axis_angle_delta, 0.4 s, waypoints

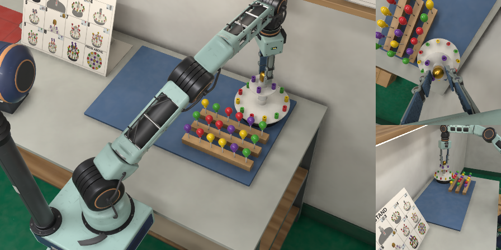R 655 -190 201, 0 0 -100, 72 69 0, 38. Base. Camera -441 -613 1421, 51 35 -78, 50 -87 -6

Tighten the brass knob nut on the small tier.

position: 0.0 0.0 0.0; rotation: 0.19 -0.97 0.16 0.4; gripper: 2.4
